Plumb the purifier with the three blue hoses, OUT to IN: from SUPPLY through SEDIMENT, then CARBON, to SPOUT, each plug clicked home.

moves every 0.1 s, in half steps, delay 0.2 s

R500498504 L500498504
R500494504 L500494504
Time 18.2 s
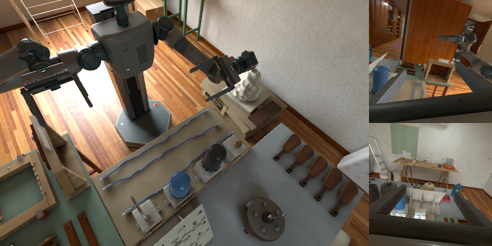C558 R415622329558522421420498440128e301644374 L521637381415509448449461577128e562697466

R500484504e500484500 L500486504e498486499
R500470504e500470500 L501470503e498472499
R500454504e501454498 L501454503e498456499
R500442504e499440502 L500442504e499444497
R501430503e499426506 L500430504e502434496
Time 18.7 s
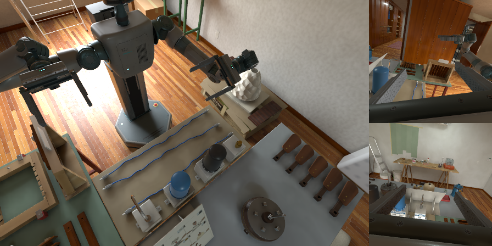C558 R415619329558522421420498440128e301641374 L521634381415509448449461577128e562693466

R501432503e499430506 L500434504e502438496
R500440504e500440504 L500442504e501446498
R500450504e500450500 L501452503e498454499
R498448504e499446502 L501448503e499450497
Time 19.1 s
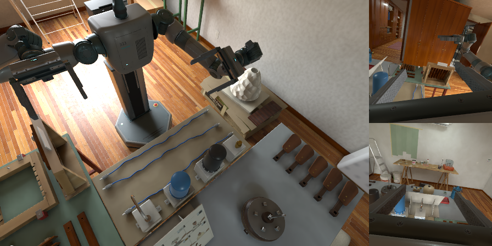C558 R415609329558522421420498440128e301632375 L521624381415509448449461577128e562685465

R498448504e500448500 L501448503e498450499
R500446504e500446500 L500446504e498448499
R500444504e501444498 L500446504e498448499
R500444504e500442500 L500444504e498446499
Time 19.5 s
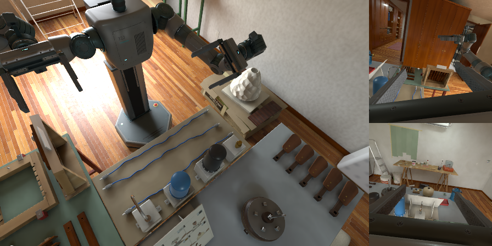C558 R415600329558523421420498440128e301623375 L521616381415509448449461577128e562676465

R500442504e500442500 L500444504e498444499
R500442504e500440500 L500442504e500442500
R500444504e502444496 L500444504e500446500
R501454503e503456495 L500454504e497452501
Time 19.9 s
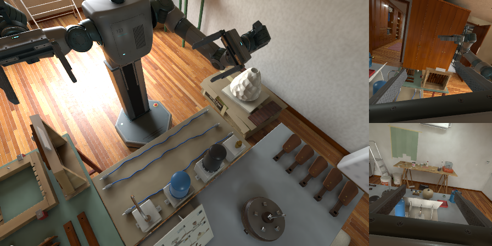C558 R415590329558522421420498440128e301612375 L521606381415509448449461577128e562665465

R501468503e503470495 L501468503e497468501
L501484503
hold
R500496504
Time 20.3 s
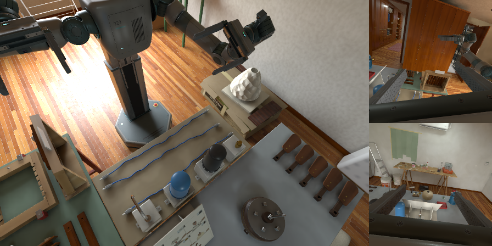C558 R415583329558523421420498440128e301606374 L521599381415509448449461577128e562659466

hold
hold
B501497503
B505488514
B510477529
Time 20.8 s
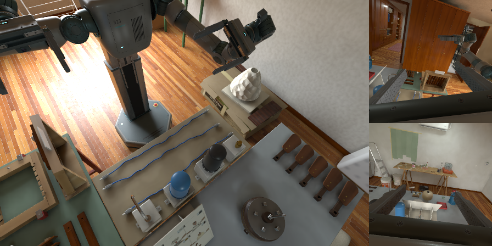C558 R415583329558523421420498440128e301606374 L521598381415509448449461577128e562659466

B513471536
B511476529
hold
hold
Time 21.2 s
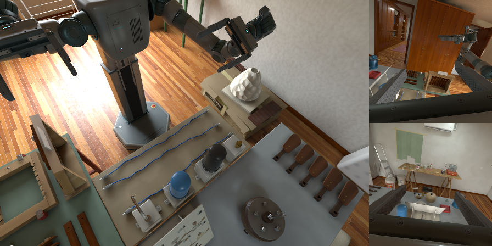C558 R423583322563522425424497435128e306606359 L526598382419509443444461573128e559658468

hold
hold
hold
hold
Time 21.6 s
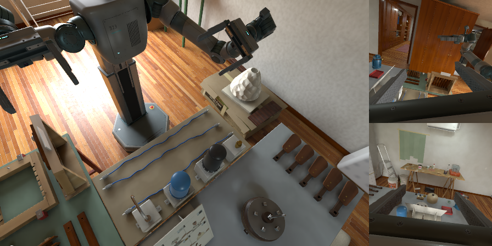C558 R425583319565522427425498433128e307605354 L526598380420509441443461572128e559659469

hold
hold
hold
hold
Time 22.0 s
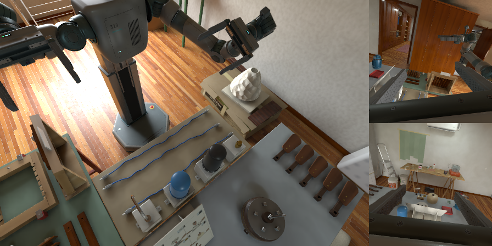C558 R425583318564523427425498433128e308606354 L526599380420509441443461572128e559658469

hold
hold
hold
hold
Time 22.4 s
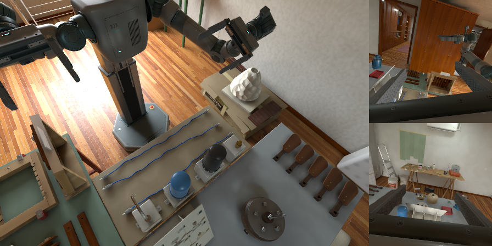C558 R425583319564522427425498433128e307606354 L526598381420509441442461572128e559658469

R498500504
R497504501503502499500
R497512494505504498500
R494520485511506497500
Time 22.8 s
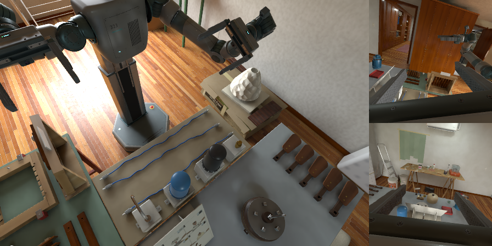C558 R425583319564523427425498433128e308606354 L526598380420509441443461572128e559658469

R494526481514506496500e502510496
R492534477515506497500e500510500
R493540476518508496500 L500498504
R491548475521510495500
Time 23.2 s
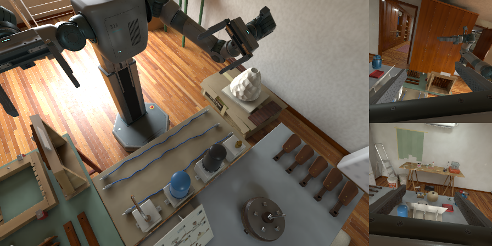C558 R425586316563525427424502435128e308608353 L526598380420509441443461572128e559658469

R493554471522510496500
R494562469525512495500e507524488
R497570469527512496500e507518490
R498574470530514496500e508522493
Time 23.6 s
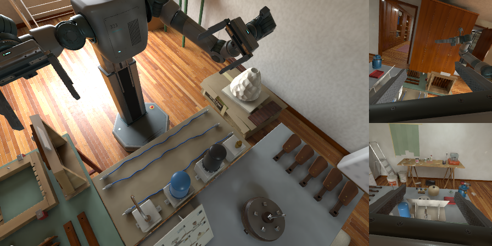C558 R423594311560532427421512440128e309613352 L526598380420509441443461572128e559658469

R499580472529512497500e514524487
R503586474530514498500e518526484 Le499498497
R506592476530514498500e520528484
R510594478532514499500e526526478
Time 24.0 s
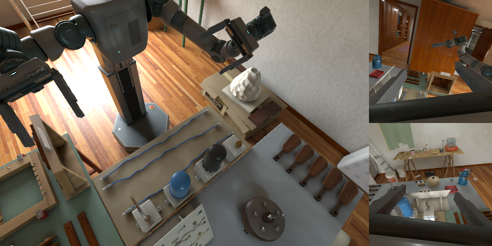C558 R424608305555544429417524450128e312619349 L526598380420509441443461572128e559658469

R514602483533514502500e533534472 Le499498497
R518598487532514504500e540536467 Le500498496
R521598491529514505500e546534466
R523594494528514506500e547532464
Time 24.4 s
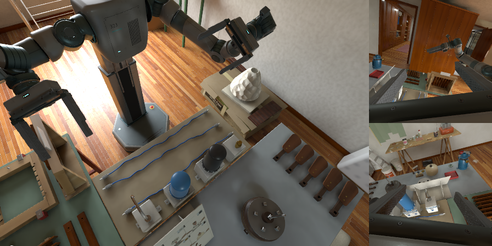C558 R425622301551555434414532461128e314621347 L526598380420509441442461572128e559658469

R523594499527514508500e550526466
R523592503525514509500e549520468
R524588506524514511500e549514468
R521584507521514511500e553508469
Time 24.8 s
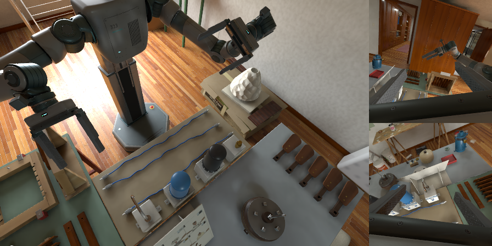C558 R429639299544567440410535474128e321626342 L526598380420509441443461572128e559659469

R519578508520512513500e547504471
R516572509516512516500e552500471
R511566508514512517500e551498473
R510560507512514516500e546494475
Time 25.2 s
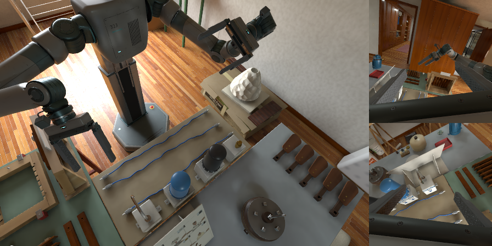C558 R433654299534577447406532486128e328627337 L526598380420509441442461572128e559658469

R505556507509514516500e545490476
R502550505508512515500e545488479
R498542504505512516500e540488481
R496536503503510515500e536486483
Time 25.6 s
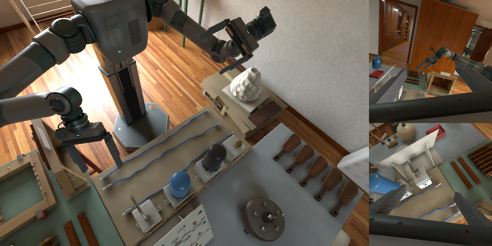C558 R434666300523584451403524495128e336626333 L526598380420509441443461572128e559659469

R493530501501510514500e535484485
R493526501500510513500e533484486
R491520500501510512500e530484487
R491516500499508511500e525488488
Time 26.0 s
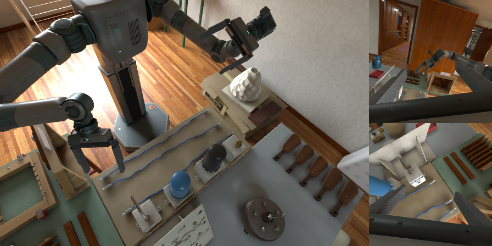C558 R434673300512587452401515502128e341624330 L526598380420509441443461572128e559658469

R492512498500508509500e524488490
R492510498498506508500e520488493 Le499498497
R494506499499504506500e519490494
R495504502
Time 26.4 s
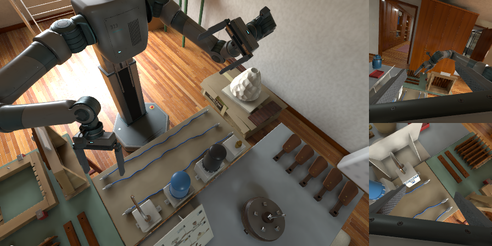C558 R432677299503588452401508508128e346621328 L526598380420509441443461572128e559658469

R496500503499502502500
hold
hold
hold
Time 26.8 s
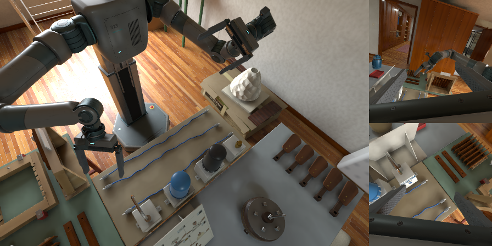C558 R432678299500587451401506510128e346620328 L526598380420509441443461572128e559659469

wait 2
R502496505
R502494505
hold
R500496504
hold
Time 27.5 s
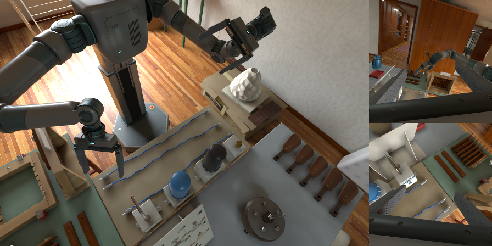C558 R432678299500587451401506510128e347620328 L526598380420509441443461572128e559659469

hold
R499500502500502500495 L503506504500496496496
R498506499499502502485 L506516506503492490486
R499512497499506502500 L514532508505486482500
R498518495499506502488 L519544508509480475489
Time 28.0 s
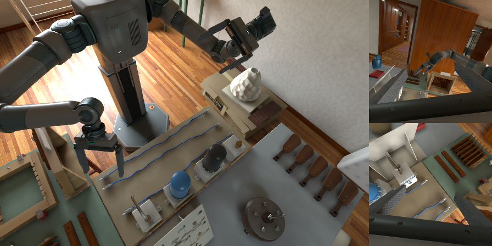C558 R432678299500587451401506510123e347620328 L526598380420509441442461572124e559659469

R498522495500510500500 L526554507512476470500
R498526492500510500488 L526560507513472468489
R496528491502510501500 L526560507515472467500
R496528491501510503489 L526562507519470469489
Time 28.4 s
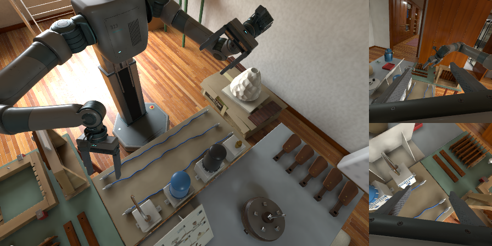C558 R431681298497587451401505514101e348621328 L529605381429522434431466563103e562658475

R498526492499510502500 L527560505522470468500
R499526490499510502489 L527560505522470471490
R498526492500510500500 L526560507524468472500
R496526491500510500489 L526562507524466477489e509484516
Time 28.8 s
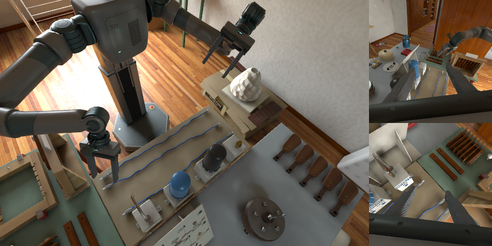C558 R431686296494587452402504520078e350623327 L533616381447541426415475547081e566656483

R496526491500510500500 L526564507523464478500
R497528489502510501489 L526564507524464481490
R497530489503512499500e514506496 L527564508523462483500
R497530489503512499489 L528566506524462486490
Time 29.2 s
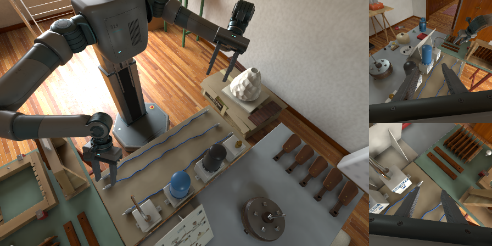C558 R430691294491587452403503526056e352625326 L538627382469557424405483527060e568652487

R497530489501510498500 L528568506522460489500
R495530488503510499500 L528568506521458491500
R495530488504510497500 L528568506520458493500
R495530488504512497500 L527570508519456494500
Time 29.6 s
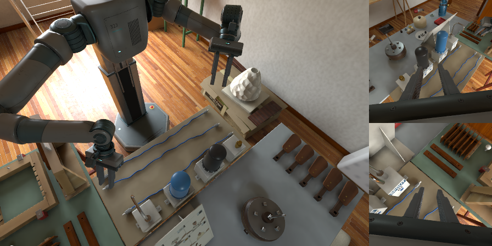C558 R430696291488588455405503532034e354626326 L543638382491569429401490503040e568651488

R495530488504512497500 L528572506517456498500
R495530488504512497500 L527572508514454499500
R495532488505512496500 L530572507514454499500e496506486
R495532488505512496500 L530572507512454499500e498496487
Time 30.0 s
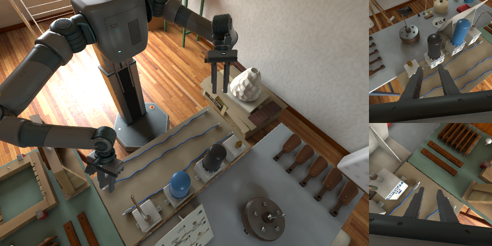C558 R429702289486589457408504538034e355628326 L548651383511577437403494477040e567652485

R495532488505512496500 L530572507511454501500e504484493
R495532488505512496500 L530572507508454502500e500490491
R495532488505512496500 L532572508506452501500e502486492
R495532488505512496500 L532574508505452503500e498494487
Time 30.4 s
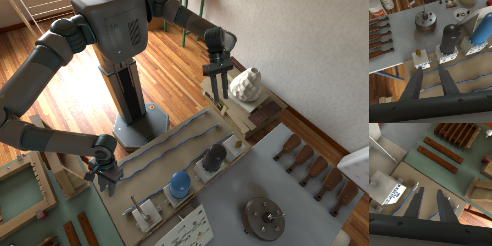C558 R428709286485591462411504546034e356631326 L553665383528582450415497448040e567651483

R495532488506512494500 L530574507505452503500e499490486
R495532488506512494500 L530574507505454503500e499484481
R495532488506512494500 L530572507504454502500e498482478
R497532489506512494500 L530574507504454505500e495486475
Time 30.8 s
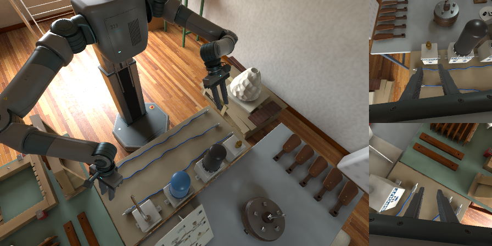C558 R427715284485593466415505552034e357633326 L559678384539584462433498426040e567650481

R499532490506512494500 L530572507503454506500e494490474
R501530489506510494500 L530574507503454506500e488504468
R503530490506510494500 L530574507503452506500e488504468
R504530493506510494500 L530574507503452506500e484510466
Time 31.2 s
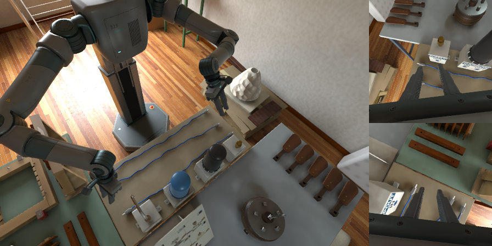C558 R427721281486594470419506558034e358636326 L564691384545586476455499411040e566648477

R506532494507512492500 L531572505502454508500e481516467
R507530495507512492500 L530570507501454510500
R510530494507512492500 L530572507501454512500
R511528497507510492500 L529572509501454512500
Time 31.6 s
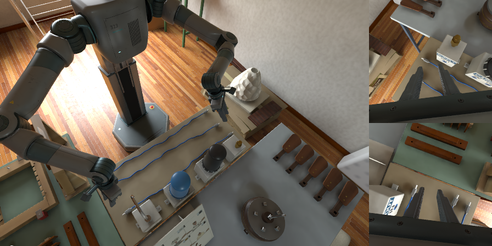C558 R427726280487596474423506563034e359637326 L569702385546588489478499402040e564649473

R514528499507510492500 L528572506500456513500
R517526498507510492500 L528570506500456513500
R522528501507510490500 L528568506497456514500
R523526503507510490500 L528570506496456516500
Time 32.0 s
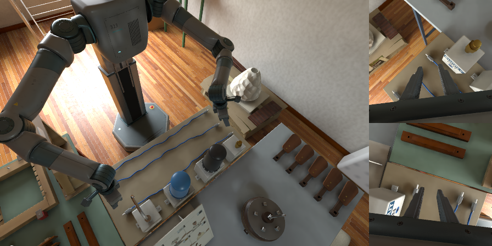C558 R429731278490597479427507568034e361640326 L574715386541591502505500400040e560655469

R525526504507510490500 L528568506493456517500
R528524506507510490500 L528568506493456517500
R527524505507510490500e528514499 L527566505491458516500
R528522504506510489500 L527564505491460516500
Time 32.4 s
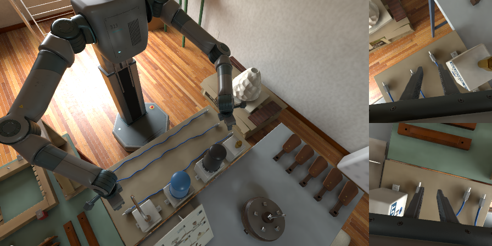C558 R433736278494599484432508573034e364643326 L579727386530595510531500405040e556660465

R523520503506508489500 L524556506491466513500
R520516504505506491500 L517546507492472511500
R512510504503504495500 L513530505494478506500
R509506505502502496500 L509520505495486504500
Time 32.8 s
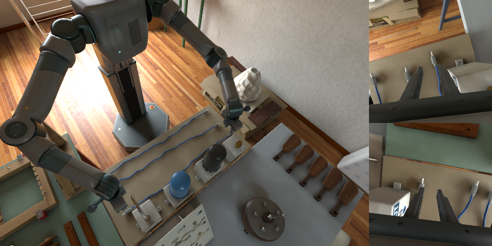C558 R438741278499599488437508577034e368645326 L583738386518598512553501415040e552664462

R504502505501502498500 L505510503497492501500
hold
hold
L498498504
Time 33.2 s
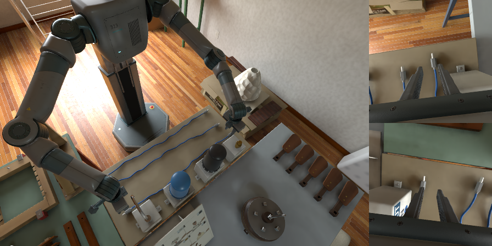C558 R439743279501600490438508578034e369646326 L585743387514598511561500421040e551665461

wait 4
L499496506
hold
hold
hold
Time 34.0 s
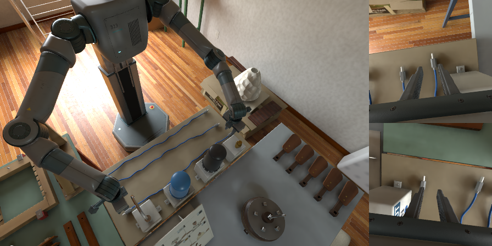C558 R440743279501600490439508578034e369647326 L585743387514598511562500421040e551665461

hold
R507508492 L504510500
R514520483 L509522496
R519532478 L513532493
R519534478 L513534493
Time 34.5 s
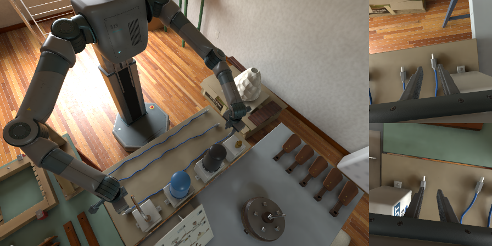C558 R440743278501600490439509578034e369647326 L585743387514598511562500421040e551665461

R513532484 L512532499
R507528490 L508530502
R502526496 L506528506
R501524498 L503526506
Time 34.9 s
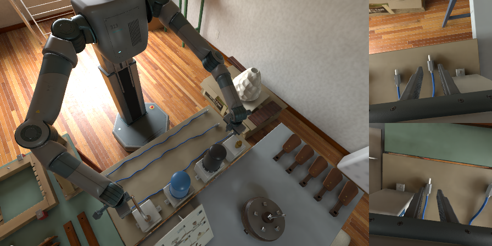C558 R443749274501600491439508579034e376650326 L588749385514598511562500421040e548666457

R500516500 L502518505
hold
R501500503
hold
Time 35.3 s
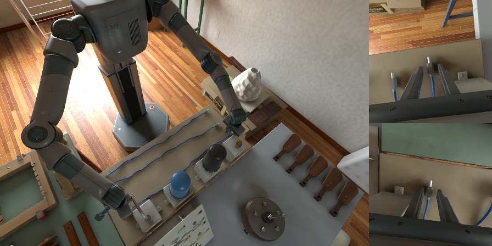C558 R443754273501600491439508579034e378653327 L589754386514598511562500421040e546667455

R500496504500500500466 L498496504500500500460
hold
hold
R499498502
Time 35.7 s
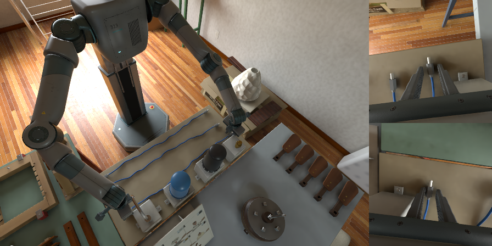C558 R443754273501600491439508578016e379653327 L589754386514598511562500421017e546667455

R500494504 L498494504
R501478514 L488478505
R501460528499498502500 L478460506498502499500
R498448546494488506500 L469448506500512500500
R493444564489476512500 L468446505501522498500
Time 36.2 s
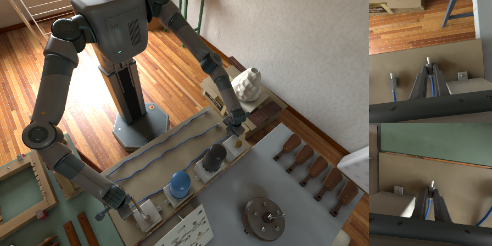C558 R443753274501600491439508578016e378653327 L588753386514598511562500421016e546667455

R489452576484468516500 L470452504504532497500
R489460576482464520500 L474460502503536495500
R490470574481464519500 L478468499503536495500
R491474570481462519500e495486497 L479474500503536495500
